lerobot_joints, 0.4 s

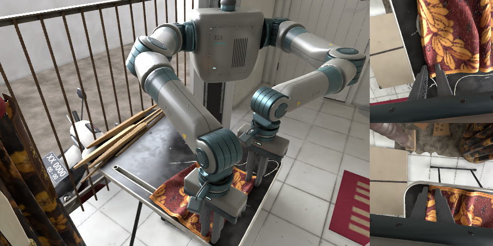R joints 100 19 -123 49 117 -75 72, 799 -253 774, 0 0 -100, -75 -66 0, 18. L joints 90 3 -93 73 91 -87 22, 649 -79 774, 0 0 -100, -75 -67 0, 18. Torso joints 538. Camera 1138 -371 1329, -82 14 -55, 17 99 -1
{"right_j1.pos": 100.0, "right_j2.pos": 19.3, "right_j3.pos": -122.7, "right_j4.pos": 48.9, "right_j5.pos": 116.9, "right_j6.pos": -74.9, "right_j7.pos": 72.2, "right_grip.pos": 14, "left_j1.pos": 90.2, "left_j2.pos": 2.6, "left_j3.pos": -93.3, "left_j4.pos": 72.5, "left_j5.pos": 91.2, "left_j6.pos": -86.7, "left_j7.pos": 21.6, "left_grip.pos": 14, "t1.pos": 538.4}

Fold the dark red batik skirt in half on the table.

{"right_j1.pos": 100.3, "right_j2.pos": 20.4, "right_j3.pos": -122.8, "right_j4.pos": 50.9, "right_j5.pos": 116.5, "right_j6.pos": -74.3, "right_j7.pos": 72.4, "right_grip.pos": 8, "left_j1.pos": 90.0, "left_j2.pos": 2.3, "left_j3.pos": -93.4, "left_j4.pos": 73.0, "left_j5.pos": 91.0, "left_j6.pos": -86.6, "left_j7.pos": 22.3, "left_grip.pos": 8, "t1.pos": 537.9}
